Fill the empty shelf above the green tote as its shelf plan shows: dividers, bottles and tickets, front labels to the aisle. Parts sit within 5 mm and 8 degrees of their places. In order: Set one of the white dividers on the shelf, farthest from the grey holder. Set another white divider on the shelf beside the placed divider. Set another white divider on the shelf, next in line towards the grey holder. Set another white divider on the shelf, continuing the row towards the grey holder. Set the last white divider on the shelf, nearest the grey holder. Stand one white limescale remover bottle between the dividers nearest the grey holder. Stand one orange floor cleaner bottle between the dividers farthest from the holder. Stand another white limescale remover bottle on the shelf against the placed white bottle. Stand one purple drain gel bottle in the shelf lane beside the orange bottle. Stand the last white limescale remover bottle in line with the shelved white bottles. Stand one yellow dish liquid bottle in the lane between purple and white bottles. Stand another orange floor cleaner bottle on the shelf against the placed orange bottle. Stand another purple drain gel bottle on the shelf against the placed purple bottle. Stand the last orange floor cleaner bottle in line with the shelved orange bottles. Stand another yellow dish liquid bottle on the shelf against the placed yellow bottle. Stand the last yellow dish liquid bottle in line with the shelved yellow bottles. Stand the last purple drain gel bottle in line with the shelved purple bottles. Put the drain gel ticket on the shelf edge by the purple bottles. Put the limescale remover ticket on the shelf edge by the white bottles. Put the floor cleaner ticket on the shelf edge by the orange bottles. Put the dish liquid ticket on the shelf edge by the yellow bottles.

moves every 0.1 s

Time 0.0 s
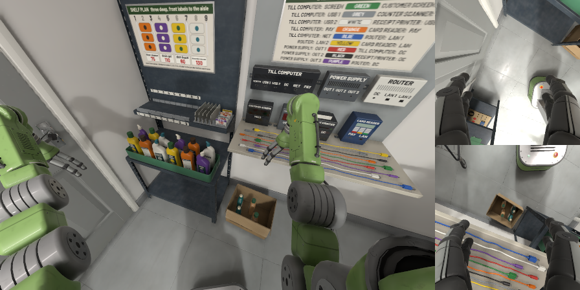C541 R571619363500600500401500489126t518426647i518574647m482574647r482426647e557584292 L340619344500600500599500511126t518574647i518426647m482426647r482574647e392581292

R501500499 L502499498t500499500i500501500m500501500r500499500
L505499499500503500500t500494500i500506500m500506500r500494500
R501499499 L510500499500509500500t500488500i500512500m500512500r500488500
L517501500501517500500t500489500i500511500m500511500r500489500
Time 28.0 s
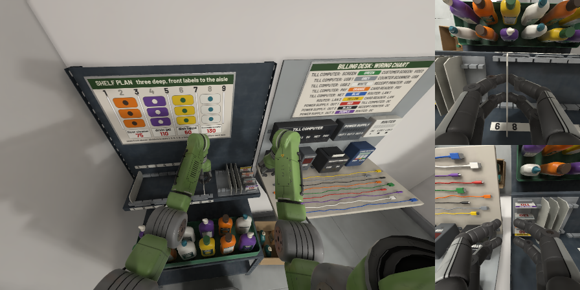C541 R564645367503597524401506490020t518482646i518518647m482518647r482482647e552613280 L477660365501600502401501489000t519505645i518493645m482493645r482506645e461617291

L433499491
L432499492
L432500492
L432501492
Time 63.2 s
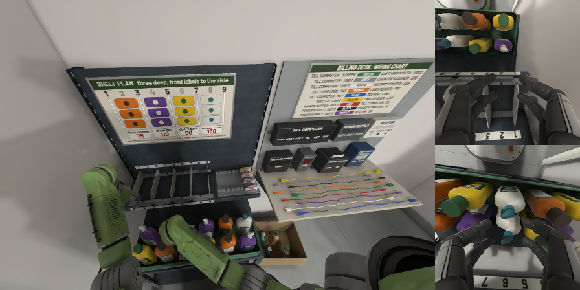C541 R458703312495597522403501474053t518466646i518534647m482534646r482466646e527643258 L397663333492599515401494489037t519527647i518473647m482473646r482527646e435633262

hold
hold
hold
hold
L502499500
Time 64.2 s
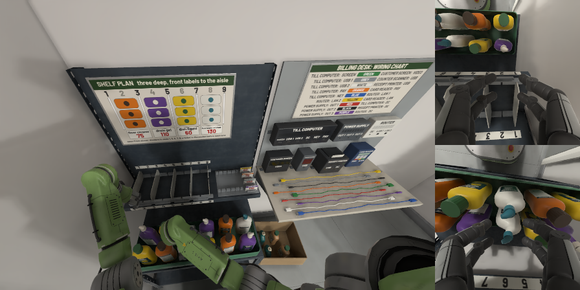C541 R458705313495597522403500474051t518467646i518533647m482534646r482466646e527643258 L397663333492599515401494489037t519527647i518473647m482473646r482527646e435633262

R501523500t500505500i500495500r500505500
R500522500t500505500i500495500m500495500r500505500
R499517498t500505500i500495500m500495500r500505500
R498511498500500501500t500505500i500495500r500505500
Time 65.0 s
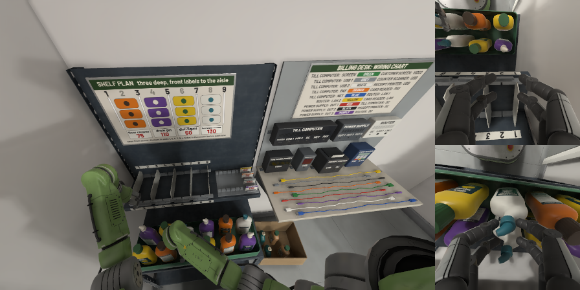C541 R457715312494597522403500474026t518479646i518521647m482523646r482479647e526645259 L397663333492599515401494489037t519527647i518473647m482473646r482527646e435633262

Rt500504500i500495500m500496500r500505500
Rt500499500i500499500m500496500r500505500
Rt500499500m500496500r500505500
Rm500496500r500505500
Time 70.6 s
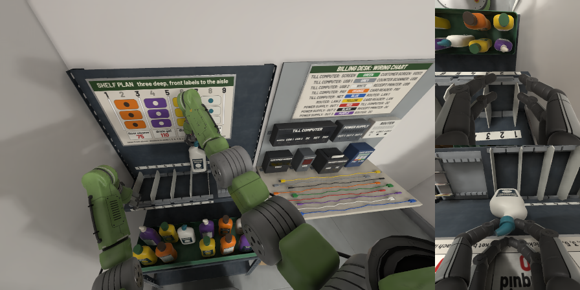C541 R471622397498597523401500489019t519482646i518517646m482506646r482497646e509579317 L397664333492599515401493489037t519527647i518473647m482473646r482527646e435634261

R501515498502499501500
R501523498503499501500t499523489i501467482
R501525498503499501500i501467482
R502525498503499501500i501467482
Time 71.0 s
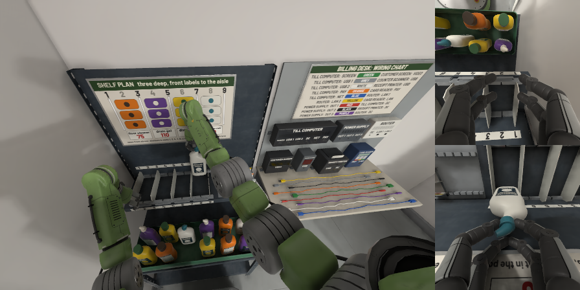C541 R471632397496596526401500488019t518482646i518517646m482507646r482497646e510588314 L397664333492599515401494489037t519527647i518473647m482473646r482527646e436634261

R502524498503499501500i501467482
R502520497502499500500i501467482
R501517496i501467482
R502517496i501467482
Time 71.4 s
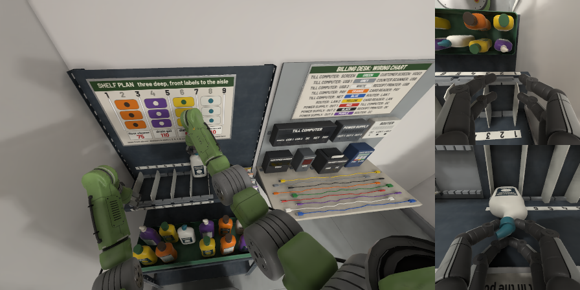C541 R471638398495595530401499487019t518483645i518518646m482507646r482497646e510595314 L397664333492599515401493489037t519527647i518473647m482473646r482527646e435634262

R502519498i501467483
L501501503500500500500
R503518502
hold
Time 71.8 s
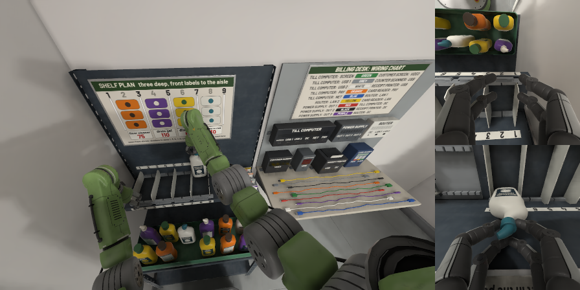C541 R471638399495595530401499487019t518484645i518519646m482507646r482497646e510595315 L397664334492599515401494489037t519527647i518473647m482473646r482527646e435635263

hold
R503509500
R503500499
R502491499
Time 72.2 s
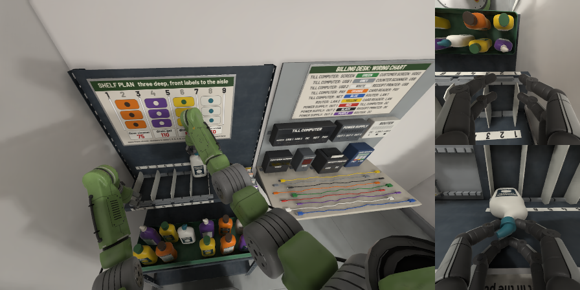C541 R471637398496596528401499487019t518484645i518519646m482507646r482497646e510594314 L397664334492599515401494489037t519527647i518473647m482473646r482527646e435634262

R501483498
R500480496
R500482494 L501497495
hold
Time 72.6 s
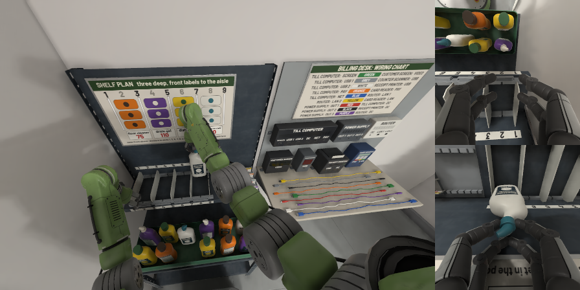C541 R471632396496596529401500487019t518483646i518518646m482507646r482497646e510592312 L397664332492599515401494489037t519527647i518473647m482473646r482527646e436634260

hold
hold
hold
hold
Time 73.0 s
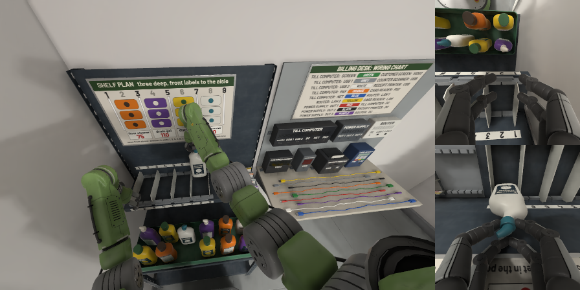C541 R471632397496596529401500487019t518483646i518518646m482507646r482497646e510592313 L397664333492599515401494489037t519527647i518473647m482473646r482527646e435634261

hold
hold
hold
R502496496
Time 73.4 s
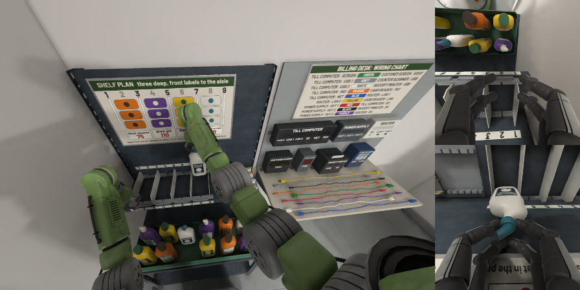C541 R471632396496596529401500487019t518483646i518518646m482507646r482497646e510592313 L397664332492599515401494489037t519527647i518473647m482473646r482527646e436634261

R502496496
hold
hold
R502498498
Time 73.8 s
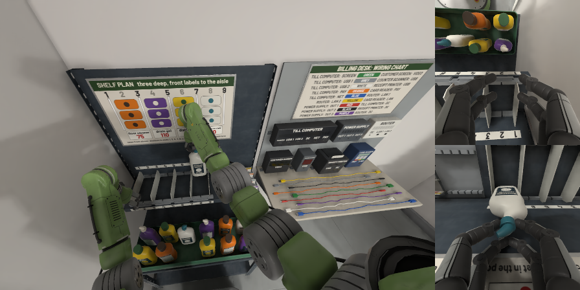C541 R471632396496596529401500487019t518483646i518518646m482507646r482497646e510592312 L397664332492599515401494489037t519527647i518473647m482473646r482527646e436634261

R503502498501500501500
R504506498501501501500
R504510498501502501500
R504510499501502501500
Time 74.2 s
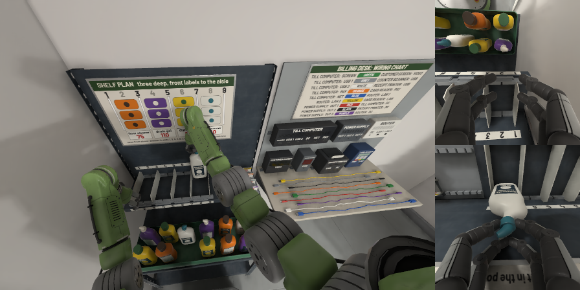C541 R471635396495595530401499488019t518483646i518518646m482507646r482497646e511595312 L397664332492599515401494489037t519527647i518473647m482473646r482527646e435634261

R504512498502501501500
R503511499502501502500
R502510498
R502508499
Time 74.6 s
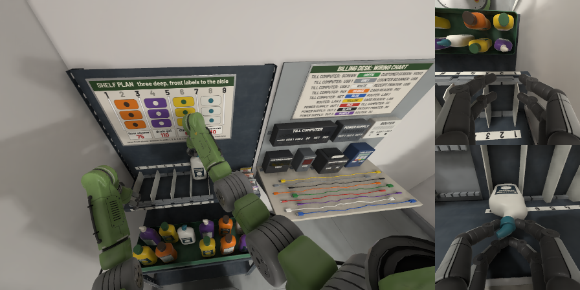C541 R472641396494595532401497490019t518483646i518518646m482507646r482497646e512600310 L397664332492599515401494489037t519527647i518473647m482473646r482527646e435634261

R502505498
R502502498
hold
hold
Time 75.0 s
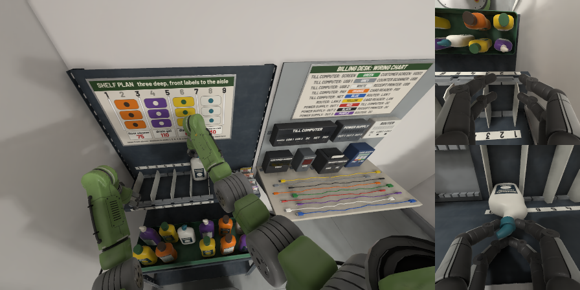C541 R472642397494595532401497490019t518483646i518518646m482507646r482497646e512601310 L397664333492599515401494489037t519527647i518473647m482473646r482527646e435634261

hold
hold
R501501499t500512496i500482494m500483492r500517491
Rt501500500i500499500m500499500r500501500
Rt500499500i500501500m500501500r500499500
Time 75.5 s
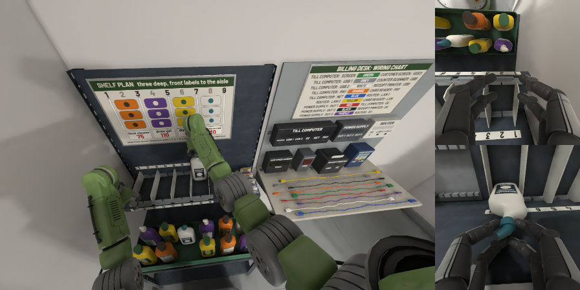C541 R472642397494595532401497490022t518482646i518519647m482508647r482495647e512601311 L397664333492599515401494489037t519527647i518473647m482473646r482527646e435634261

R502501497t500499500i500501500m500501500r500499500
Rt500499499i500502499m500501499r500499499
Rt500497499i500503499m500502499r500498499
Rt500491500i500508500m500512500r500488500
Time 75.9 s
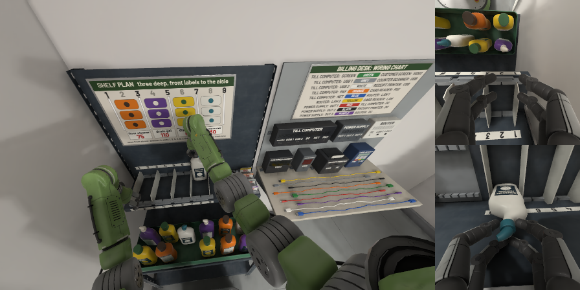C541 R472643397494595532401497490025t518480645i518521646m482509646r482494646e512601310 L397664333492599515401494489037t519527647i518473647m482473646r482527646e435634261

Rt500486501i500512500m500520500r500478500
Rt500490501i500509500r500479500
Rt500496501i500504501r500486500
Rt500502500i500499500m500505500
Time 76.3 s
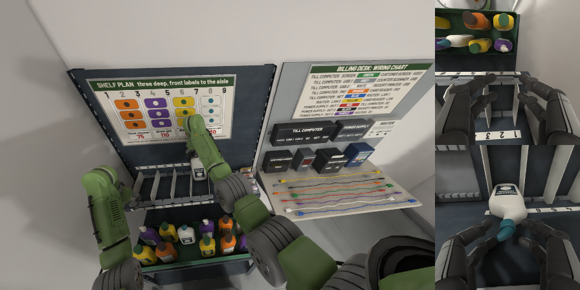C541 R472643397494595532401497490048t518468647i518531647m482529646r482472646e512602311 L397664333492599515401494489037t519527647i518473647m482473646r482527646e435634261

hold
R501499500i500499500
R501500501
hold
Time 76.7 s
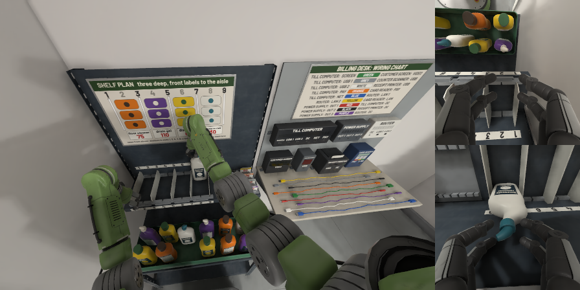C541 R472643397494595532401497490044t518470646i518530646m482530646r482471647e512601311 L397664333492599515401494489037t519527647i518473647m482473646r482527646e435634261

R502499499
hold
hold
R503497488t500495500i500504500m500505500r500495500 L509501499499506501500
R504496476 L518503498496512501500
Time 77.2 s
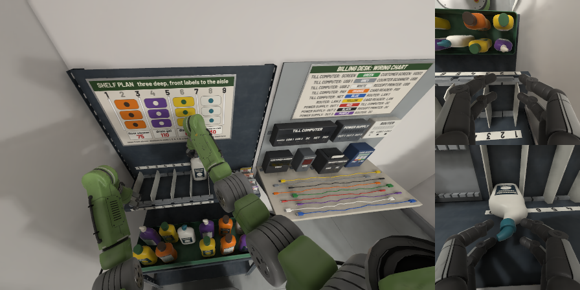C541 R472643397494595532401497490044t518470646i518530647m482530646r482470647e512602310 L397664333492599515401493490037t519527647i518473647m482473646r482527646e436634261

R505493466 L529506497494520501500
R506489462 L538507497493527501500
R512490464 L543509497492530501500
R520493471499500499500 L544509497491531501500
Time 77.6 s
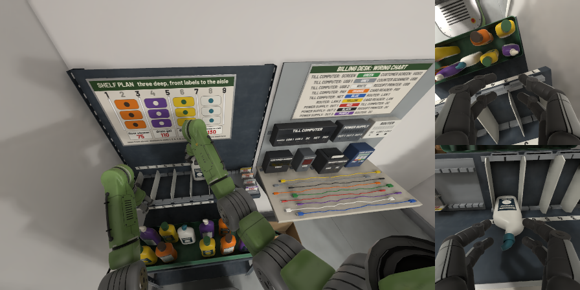C541 R475639382494594533401497490053t518465646i518534646m482534646r482466646e515611301 L412668332494600507404492528037t519527647i518473647m482473646r482527646e441633260

R537498478497500499500 L544510497492532500500
R553503483496500498500 L544510496493532499500
R563507486496500498500 L545510495493532498500
R567507488496500498500e533506487 L545510494494532497500e506498500
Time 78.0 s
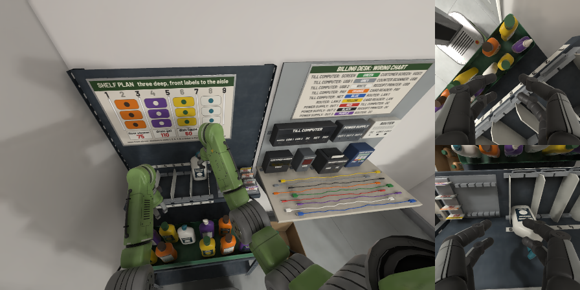C541 R491639375495595530401498489053t518465646i518534646m482535646r482466646e526617294 L428672331495600499424497564037t519527647i518473647m482473646r482527646e446631258

R569507488496501499500 L544510493495532497500
R568507488496501499500 L544510492496532496500
R563508489497500498500 L544510491496532496500
R556506491498500498500 L544510491496532495500
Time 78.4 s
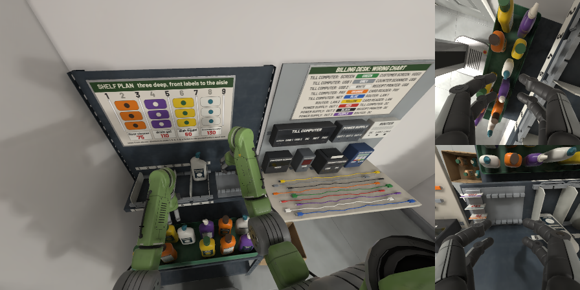C541 R521644370496597525401498490053t518465646i518534646m482535646r482466646e538621288 L449678327498600492467507594037t519527647i518473647m482473646r482527646e449632257

R542505493 L543511491496532495500
R527504495 L543511491497532495500
R513501497 L543510491497532494500
R504500498499500499500 L543510491497532493500
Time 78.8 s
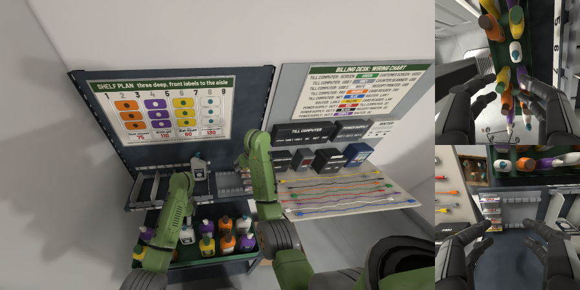C541 R534646368497597525401499490053t518465646i518534646m482535646r482466646e543622285 L467683324499599487515513598037t519527647i518473647m482473646r482527646e453632257

L543511491498531493500
L544511491498531493500
L544511491498532493500
L544512490498532492500
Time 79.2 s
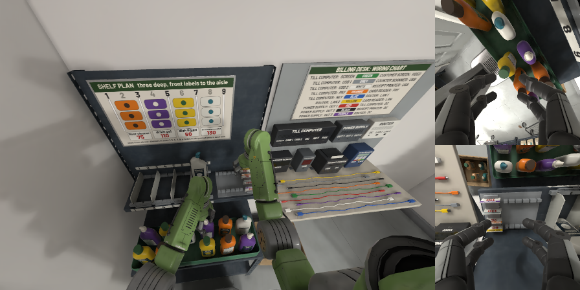C541 R534646368497597524401500490053t518465646i518534646m482535646r482466646e543622286 L486688320501599483558513580037t519527647i518473647m482473646r482527646e458632259

L544513491498531491500
L544515491498531491500
L543520491499531491500
L540525491499529491500
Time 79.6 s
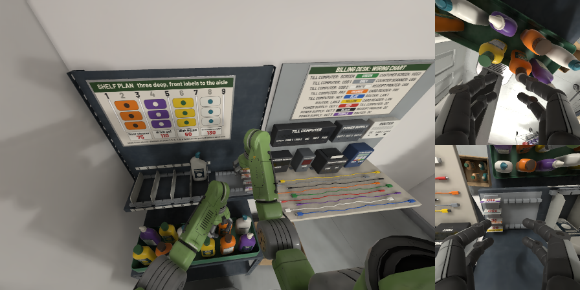C541 R534646368497597524401500490053t518465646i518534646m482535646r482466646e543622286 L504695316503598478589507545037t519527647i518473647m482473646r482527646e464633263

L530528493500522493500
L519527496500513495500
L508520498501506497500
L502512499
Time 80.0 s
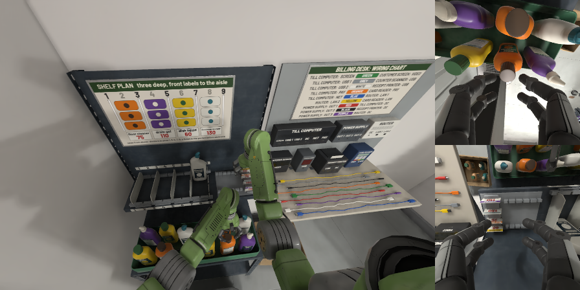C541 R534646368497597524401500490053t518465646i518534646m482535646r482466646e542622285 L514706314504597476597501523037t519527647i518473647m482473646r482527646e469635265

hold
L499501500500499499500
hold
hold
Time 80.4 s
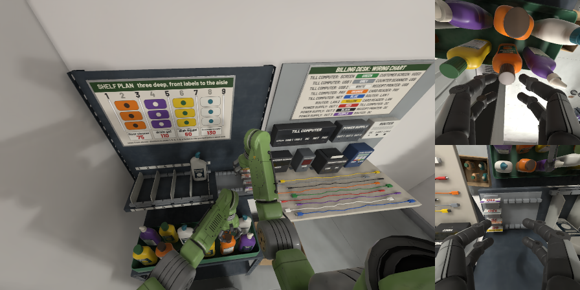C541 R534646368497597524401500490053t518465646i518534646m482535646r482466646e543622286 L514707315505597476597500523037t519527647i518473647m482473646r482527646e469635265

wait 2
L499499499
R498499499 L498499499
hold
L498500499
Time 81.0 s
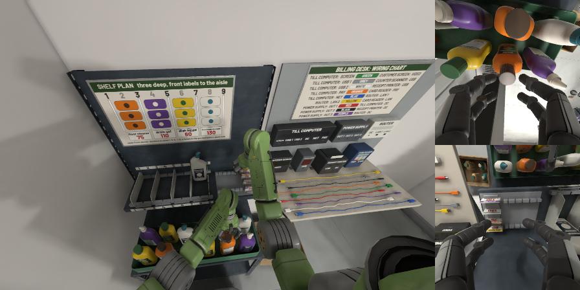C541 R533646368497597524401500490053t518465646i518534646m482535646r482466646e542622286 L514707315505597476597500523037t519527647i518473647m482473646r482527646e468635265

R499499498
hold
L500500499t500497500i500502500m500502500r500499500
L500507499t500494500i500505500m500504500r500496500
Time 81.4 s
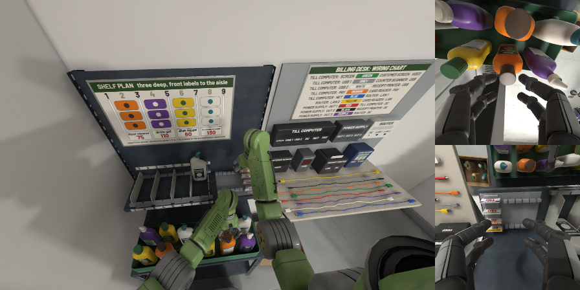C541 R533646368497597524401500490053t518465646i518534646m482535646r482466646e542622286 L514708315505597476597500523035t519525647i518474647m482474646r482526646e468635265

L499515499i500505500m500504500
L499521498t500494500i500505500m500504500r500496500
L499522498t500495500i500505500m500504500r500496500
L499518499t500495500i500505500m500504500r500496500
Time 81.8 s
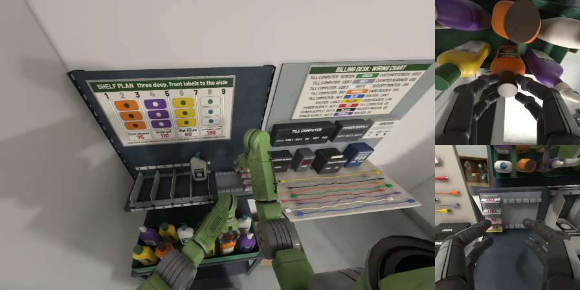C541 R533646368497597524401500490053t518465646i518534646m482535646r482466646e542622285 L513716314505597476597500523021t519518647i518480647m482479646r482521646e469637266

L499512499t500495500i500505500m500504500r500496500
L499506499t499500500i500505500m500504500r500496500
L499502498t500502500i500505500m500504500r500496500
Li500505500m500504500r500496500
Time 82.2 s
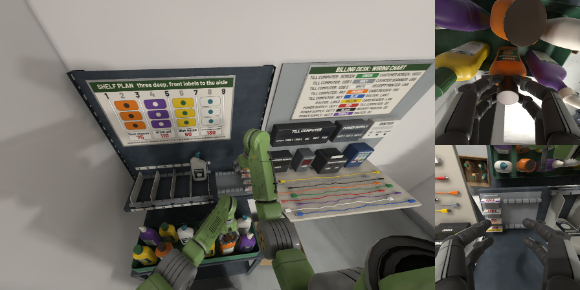C541 R533646368497597524401500490053t518465646i518534646m482535646r482466646e542622285 L513719314505597476597500523016t519517647i518485647m482483646r482518647e469637267

Li500501500m500504500r500501500
Lt500499500i500501500m500501500r500499500
L500499499t500490497i500513495m500511496r500487496
L500491499t500482492i500525488m500523489r500475489
L499480499t500477488i500534480m500532482r500467482
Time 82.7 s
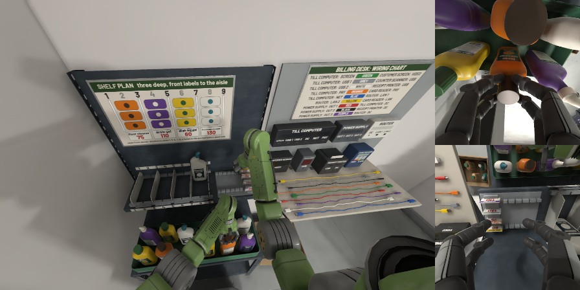C541 R533646368497597524401500490053t518465646i518534646m482535646r482466646e542622285 L513718314505597476597500523009t519513646i518488647m482487646r482516646e469637266

L499465500501498499500r500468482
R499499498 L497454501502495499500t499482490
L493442502504489499500t499483491
L489436503505483499500
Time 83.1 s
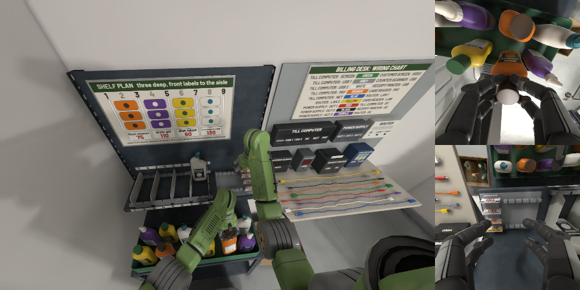C541 R533646368497597524401499490053t518465646i518534646m482535646r482466646e542622285 L512701315508598480595498531005t520511645i518489646m482488645r482514645e465635261

L484435503505477499500
L480438503505473499500
L477442503505471500500
L474446504505470500500
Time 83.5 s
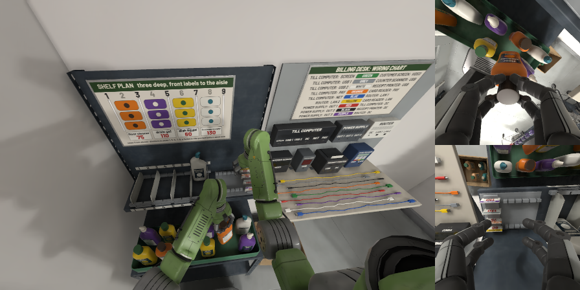C541 R533646368497597524401499490053t518465646i518534646m482535646r482466646e543622286 L504676317515599493578493563005t520511645i518489646m482488645r482514645e459632255

L471451504504469500500
L469455504504469500500
L467458505505469500500
L465460506506469500500
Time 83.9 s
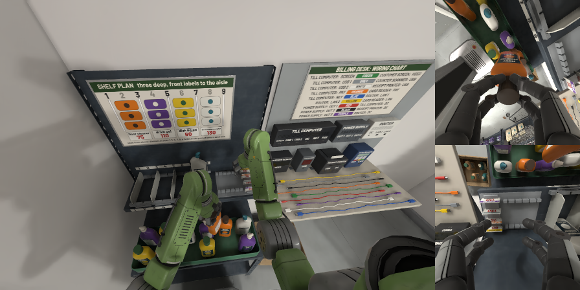C541 R533646368497597524401499490053t518465646i518534646m482535646r482466646e543622286 L494659319516599505548488587005t520511645i518489646m482488645r482514645e455628250

L464463506506469500500
L463465507506469499500
L462466508506469498500
L460467509507469497500t498484492i501532480m501528484r501469483
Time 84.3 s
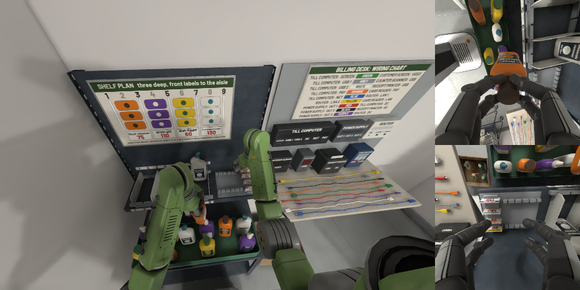C541 R533646368497597524401500490053t518465646i518534646m482535646r482466646e543622286 L477643323512597521500479598005t520511645i518489646m482488645r482514645e452625247

L458469512507469496500
L457470515507469496500
L454471520506469495500
L452473525505469493500
